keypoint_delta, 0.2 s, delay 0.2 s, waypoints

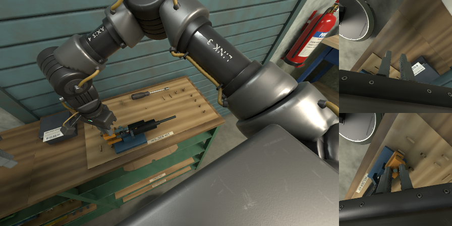R -240 464 272, 0 100 0, -95 0 31, 18. L -467 400 139, 0 100 0, -81 0 59, 20. Base. Head -30 52. Camera 595, 0 79 62, 100 0 0

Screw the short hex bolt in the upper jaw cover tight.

R500500500495500534505500466 L501500500499499499499499500 B500500500 E503499
